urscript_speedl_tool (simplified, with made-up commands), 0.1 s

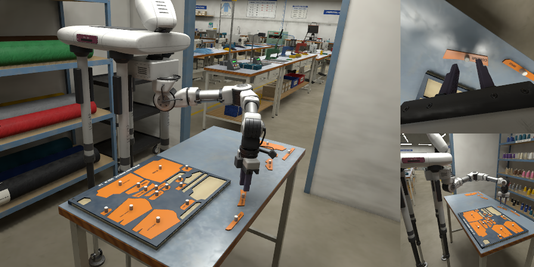R 194 562 981, -1 100 0, 19 0 -98, 34. Base. Camera 622, 2 35 94, 100 -6 0

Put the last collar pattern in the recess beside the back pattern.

speedl(in_tool([0.000, 0.000, 0.107, -0.02, 0.06, 0.00]), a=5)
rq_move(177)
set_base([0.000, 0.000, 0.00])
